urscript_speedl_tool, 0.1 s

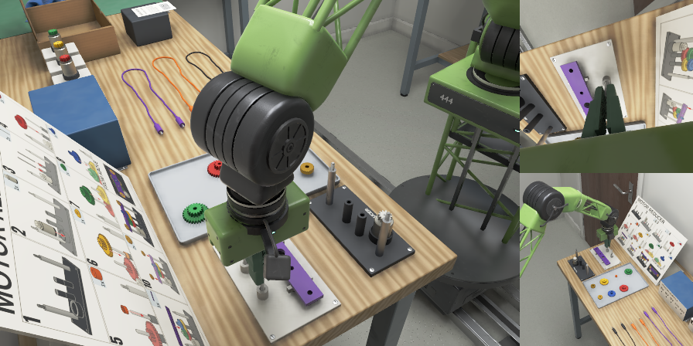R -16 471 329, 0 100 0, -88 0 -48, 5. Camera 514, -3 66 75, 100 4 0

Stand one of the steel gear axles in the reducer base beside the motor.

speedl(in_tool([0.000, 0.001, -0.057, 0.00, 0.00, 0.00]), a=5)
rq_move(255)
